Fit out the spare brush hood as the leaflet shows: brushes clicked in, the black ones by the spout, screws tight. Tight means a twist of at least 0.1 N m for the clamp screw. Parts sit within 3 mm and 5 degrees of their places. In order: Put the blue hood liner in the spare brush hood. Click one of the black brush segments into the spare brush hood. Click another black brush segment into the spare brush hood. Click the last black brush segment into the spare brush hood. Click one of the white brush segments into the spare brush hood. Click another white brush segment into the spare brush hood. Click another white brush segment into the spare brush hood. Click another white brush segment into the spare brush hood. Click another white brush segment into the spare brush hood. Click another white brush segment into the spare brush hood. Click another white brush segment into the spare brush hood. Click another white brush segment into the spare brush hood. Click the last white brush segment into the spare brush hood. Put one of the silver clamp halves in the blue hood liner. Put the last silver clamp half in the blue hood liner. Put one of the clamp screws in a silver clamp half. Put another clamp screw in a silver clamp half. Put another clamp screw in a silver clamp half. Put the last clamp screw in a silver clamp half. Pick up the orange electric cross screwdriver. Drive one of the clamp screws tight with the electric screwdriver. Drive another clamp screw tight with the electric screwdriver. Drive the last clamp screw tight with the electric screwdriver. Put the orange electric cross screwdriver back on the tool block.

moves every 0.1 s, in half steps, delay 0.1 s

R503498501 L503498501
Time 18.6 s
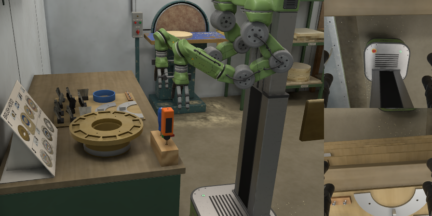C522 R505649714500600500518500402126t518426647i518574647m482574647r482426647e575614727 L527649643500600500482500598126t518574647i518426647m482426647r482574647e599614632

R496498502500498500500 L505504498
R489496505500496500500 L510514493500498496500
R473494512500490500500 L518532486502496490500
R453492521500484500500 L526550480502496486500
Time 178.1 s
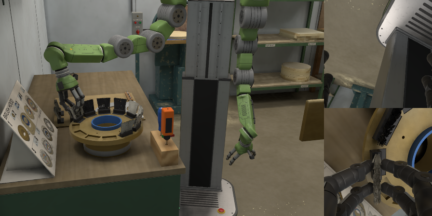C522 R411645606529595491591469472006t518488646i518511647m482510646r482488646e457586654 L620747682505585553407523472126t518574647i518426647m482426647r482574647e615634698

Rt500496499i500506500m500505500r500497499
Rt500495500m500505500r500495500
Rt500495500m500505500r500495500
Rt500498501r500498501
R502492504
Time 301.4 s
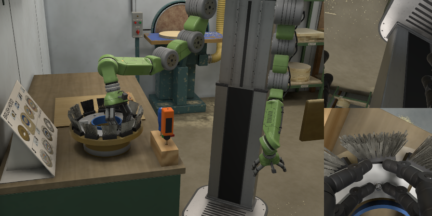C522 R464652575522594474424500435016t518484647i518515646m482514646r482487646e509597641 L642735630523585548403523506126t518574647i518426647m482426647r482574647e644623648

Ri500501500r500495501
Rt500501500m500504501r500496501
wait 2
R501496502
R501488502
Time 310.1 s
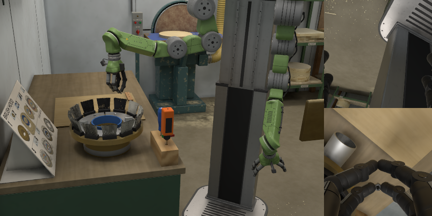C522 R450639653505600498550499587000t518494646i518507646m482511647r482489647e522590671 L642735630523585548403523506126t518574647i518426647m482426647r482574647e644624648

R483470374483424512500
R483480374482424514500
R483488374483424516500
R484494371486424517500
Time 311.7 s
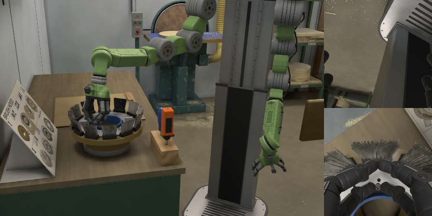C522 R438645569489594469406500534000t518494646i518507646m482511647r482489647e504585638 L642735630523585548403523506126t518574647i518426647m482426647r482574647e644624648

hold
hold
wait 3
R502498504
hold
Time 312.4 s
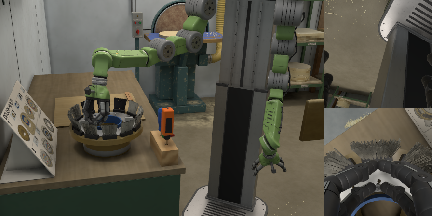C522 R438645569489594468406500534000t518494646i518507646m482511647r482489647e504586638 L642735630523585548403523506126t518574647i518426647m482426647r482574647e644624648

hold
hold
R503506501
R501514502
R501520502
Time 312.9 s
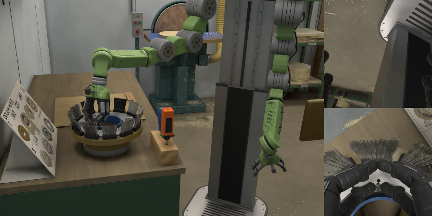C522 R438646569489594468406500534000t518494646i518507646m482511647r482489647e504586638 L642735630523585548403523506126t518574647i518426647m482426647r482574647e644624648

R500522500
R503520501
R503514501
R503510501
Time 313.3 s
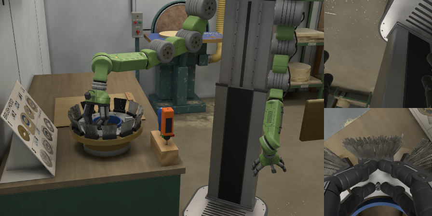C522 R438650569489594468406500534000t518494646i518507646m482511647r482489647e504587638 L642735630523585548403523506126t518574647i518426647m482426647r482574647e644624648

R503508501
hold
hold
Rt500501500i500498499m500494498r500507498
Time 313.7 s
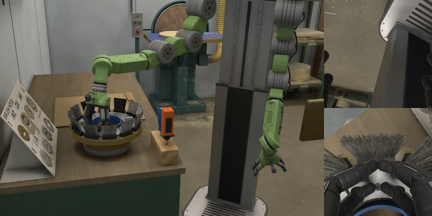C522 R438652569489594468406500534000t518494646i518507646m482511647r482489647e504588638 L642735630523585548403523506126t518574647i518426647m482426647r482574647e644624648

R501498502t500496501i500503500m500499499r500502499
Rt500491501i500508501m500504500r500496500
Rt500490501i500510501m500506500r500495500
Rm500506500r500494500
Rr500495500
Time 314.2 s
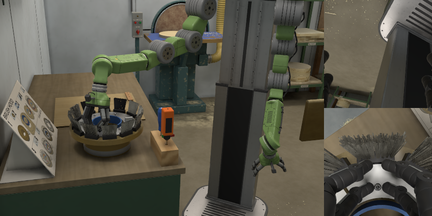C522 R438652569489594468406500534014t518485647i518514647m482514647r482486647e504588638 L642735630523585548403523506126t518574647i518426647m482426647r482574647e644624648

Rm500503500
Rm500501500r500497500
Rr500500499
Rr500501500
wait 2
R503494501t500495500i500505500m500505500r500495500
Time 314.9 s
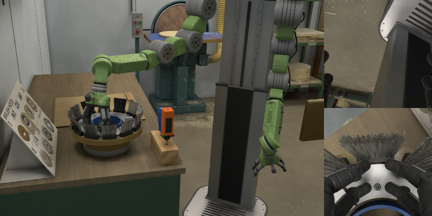C522 R438652569489594468406500534018t518483647i518517647m482517647r482482647e504588638 L642735630523585548403523506126t518574647i518426647m482426647r482574647e644624648

R503486501t500489500i500511500m500511500r500490500
R503472501t500484500i500516500m500516500r500485500
R505458502t500484500i500517500m500517500r500483500
R512440501502502499500
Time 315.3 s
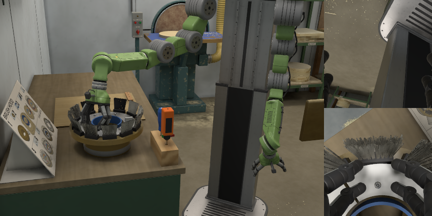C522 R438648569488594468406500534042t518470647i518529647m482529647r482472647e504587638 L642735630523585548403523506126t518574647i518426647m482426647r482574647e644624648

R524428500503508497500
R546422499503516492500
R569422498506522489500e531474497 Le499502498
R592428496509530485500
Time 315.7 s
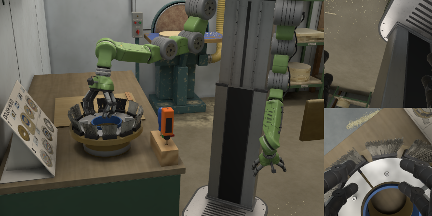C522 R444634569489595470409502541059t518463647i518537647m482538647r482462647e507584639 L642735630523585548403523506126t518574647i518426647m482426647r482574647e644624648

R609438495512538484500
R620452494514544483500
R626462494514546483500
R632470496515548485500
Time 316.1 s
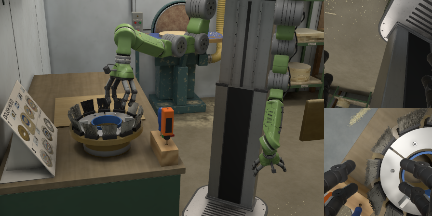C522 R467622568492598480425507566059t518463647i518538647m482538647r482462647e517581638 L642735630523585548403523506126t518574647i518426647m482426647r482574647e644624648

R632476496515548485500
R627486496516546486500
R621496496517546488500
R606506497516540491500
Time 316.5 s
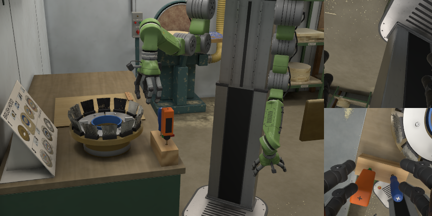C522 R494618567496600492452505588059t518463647i518538647m482538647r482462647e529579637 L642735630523585548403523506126t518574647i518426647m482426647r482574647e644624648

R584510497512530492500
R557512501506520495500
R534510502505512496500
R514506502504506498500
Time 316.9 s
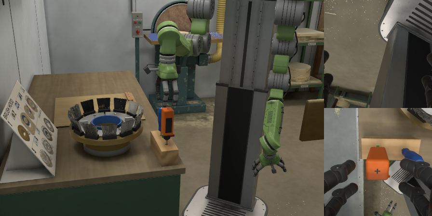C522 R510620567499600499471501596059t518463647i518538647m482538647r482462647e535579636 L642735630523585548403523506126t518574647i518426647m482426647r482574647e644624648

hold
R501498502
hold
R501502502
R501516502
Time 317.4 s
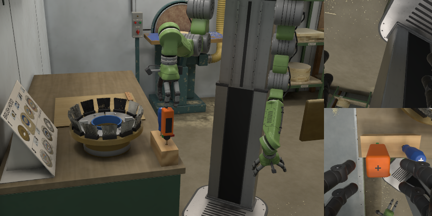C522 R511620567500600501473499596059t518463647i518538647m482538647r482462647e536579636 L642735630523585548403523506126t518574647i518426647m482426647r482574647e644624648

R501532502497502499500
R499552503
R500566504497502499500
R502572504
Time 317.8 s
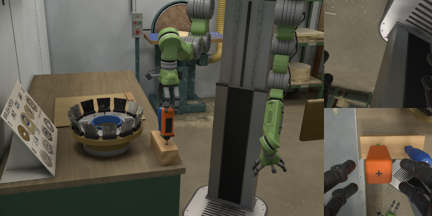C522 R511627567500600500474500596059t518463647i518538647m482538647r482462647e536584637 L642735630523585548403523506126t518574647i518426647m482426647r482574647e644624648

R501568502
R501550502
R501532502
R502514504
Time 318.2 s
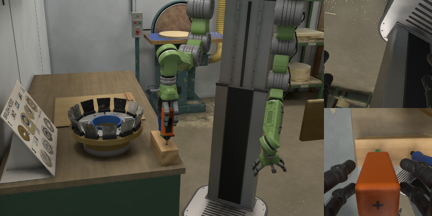C522 R511641567501600500474501597059t518463647i518538647m482538647r482462647e536593638 L642735630523585548403523506126t518574647i518426647m482426647r482574647e644624648

hold
R501498502
hold
Rt500503500i500497500m500497500r500503500
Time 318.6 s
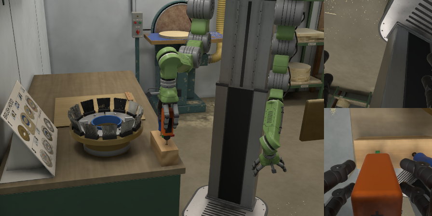C522 R511643567501600499474501597059t518463647i518538647m482538647r482462647e536594639 L642735630523585548403523506126t518574647i518426647m482426647r482574647e644624648

Rt500506500i500495500m500495500r500505500
Rm500495500
Rt500506500i500495500m500495500r500505500
Rt500506500i500495500m500495500r500505500
Rt500506500i500495500m500495500r500505500
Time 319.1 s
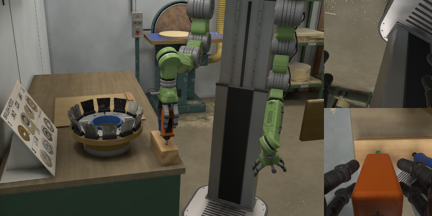C522 R511643567501600499474501597049t518468647i518533647m482533647r482467647e536594639 L642735630523585548403523506126t518574647i518426647m482426647r482574647e644624648

Rt500506500i500494500m500495500r500505500
Rt500501500i500494500m500495500r500505500
Ri500499500m500495500r500505500
Rt500500499m500499500r500501500
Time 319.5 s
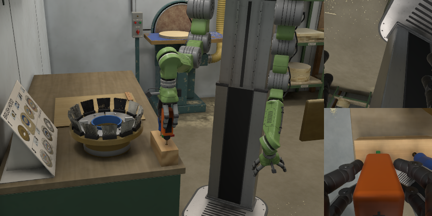C522 R511643567501600499474501597039t518473647i518528647m482528647r482472647e536594639 L642735630523585548403523506126t518574647i518426647m482426647r482574647e644624648

Rt500516495i500482494m500483495r500517495
Rt500528489i500464484m500466485r500534485
R501498502t500535483i500453474m500454475r500545475
R501492502t500534484i500454475r500544476
R501486502m500456476r500543477
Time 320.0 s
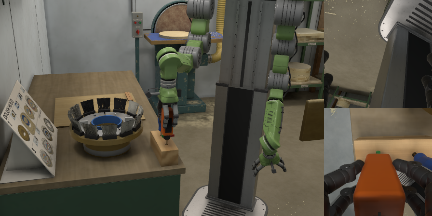C522 R511643567501600499474501597035t518476646i518527646m482526646r482475646e536594639 L642735630523585548403523506126t518574647i518426647m482426647r482574647e644624648

R501474502
R501462502
R501448502
R501440502
